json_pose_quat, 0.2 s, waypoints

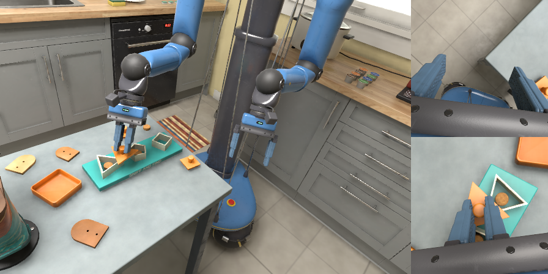R 555 -173 101, 48 13 -87, 26 -97 0, 18. L 403 162 114, 45 9 -89, 20 -98 0, 94. Camera 1006 183 610, -76 -21 -61, -38 91 16
{"right": {"position": [0.555, -0.173, 0.101], "rotation": [0.033, -0.958, -0.126, -0.256], "gripper": 0.018}, "left": {"position": [0.403, 0.162, 0.114], "rotation": [0.023, -0.967, -0.100, -0.233], "gripper": 0.094}}

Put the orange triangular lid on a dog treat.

{"right": {"position": [0.564, -0.187, 0.099], "rotation": [0.032, -0.958, -0.122, -0.256], "gripper": 0.012}}
